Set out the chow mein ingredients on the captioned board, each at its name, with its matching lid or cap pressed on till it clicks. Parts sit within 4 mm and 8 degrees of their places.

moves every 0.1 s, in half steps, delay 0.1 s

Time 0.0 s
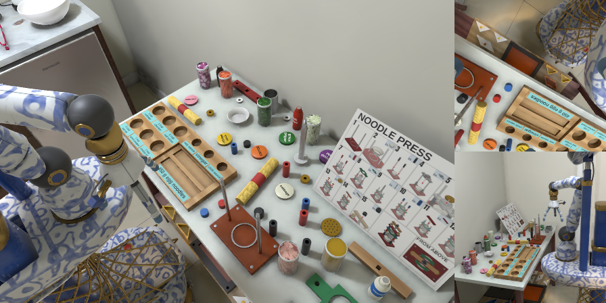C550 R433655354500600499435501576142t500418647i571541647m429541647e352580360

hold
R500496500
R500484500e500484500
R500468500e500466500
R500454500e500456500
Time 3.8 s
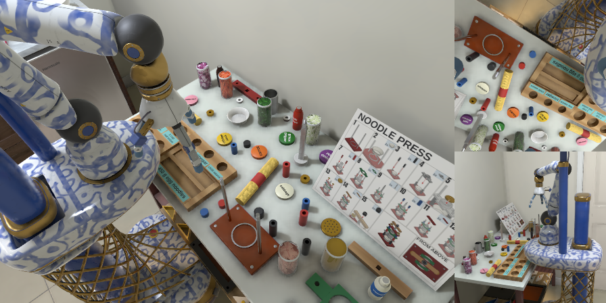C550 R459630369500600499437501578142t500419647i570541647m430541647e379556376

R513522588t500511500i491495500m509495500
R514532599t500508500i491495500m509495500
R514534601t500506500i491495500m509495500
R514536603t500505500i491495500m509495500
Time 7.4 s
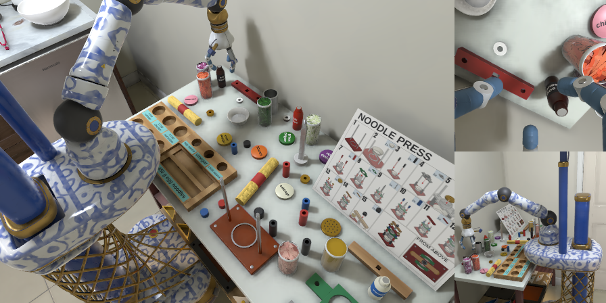C550 R477687514500600500438499578064t500460647i535520647m465520647e425590461

R451482502500492500500
R430494502500490500500
R436508503500490500500
R457516501498492500500
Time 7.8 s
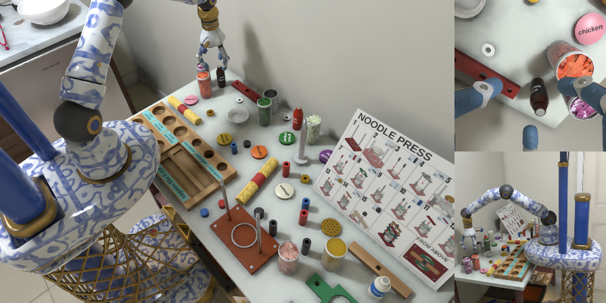C550 R467684515500600501433499574064t500460647i535520647m465520647e419585459

R480514500
hold
hold
hold
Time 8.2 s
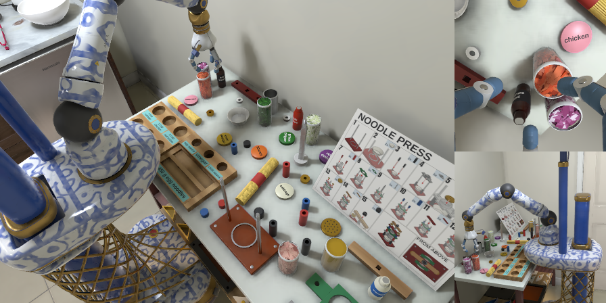C550 R461687515500600500430500572064t500460647i535520647m465520647e417584460

R496490501502514500500e487496502
R490480500502526500500
R484482501500534500500
R482492500500536500500
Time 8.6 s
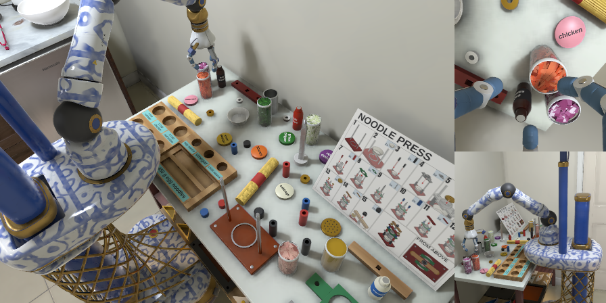C550 R460684515500600501440500580064t500460647i535520647m465520647e414583460

R479502502500536500500
R479506502500536500500
R481514502500536500500
R487518502500534500500
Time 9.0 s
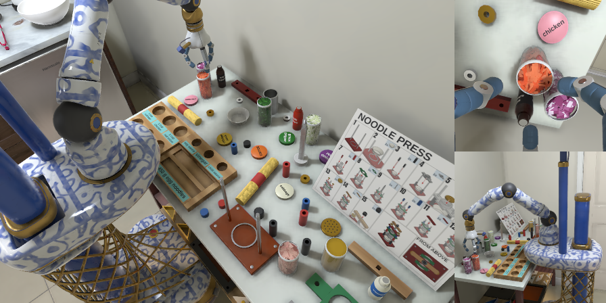C550 R456685515500600500463500593064t500460647i535520647m465520647e410582460

R492514500500522500500
R498504500
hold
hold
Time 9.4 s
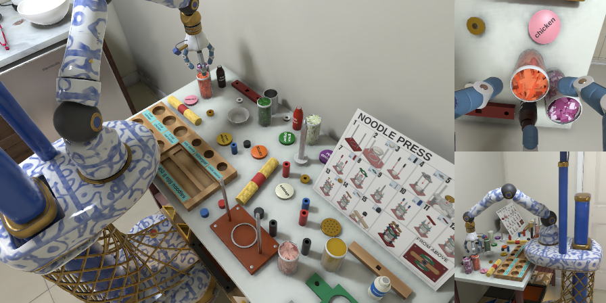C550 R454687515500600500476500597064t500460647i535520647m465520647e409583462

R500514500
R500532498
R500550498
R498558500
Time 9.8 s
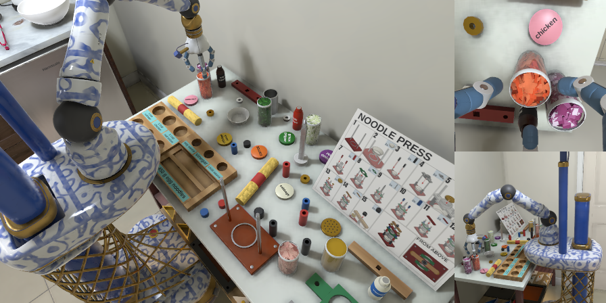C550 R455692515500600500475500597064t500460647i535520647m465520647e409584462

R500548500
R500532498t500503500i498499500m502498500
R500516498t500508500i493496500m507496500
R500506500t500512500i490494500m511494500
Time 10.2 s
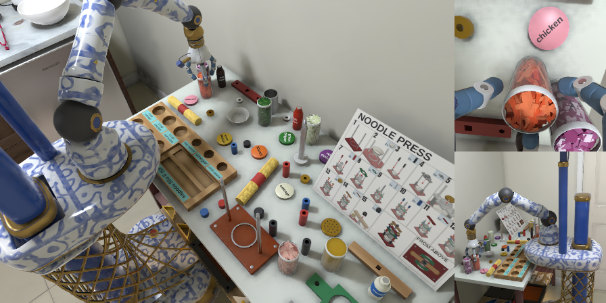C550 R454701515500600500476500597062t500461647i534520647m466520647e411589465

Rt500511500i490494500m511494500e495502503
Rt500503499i497498499m503498499
Rt500506497i491494496m507496496
Rt500512495i484489493m514492493
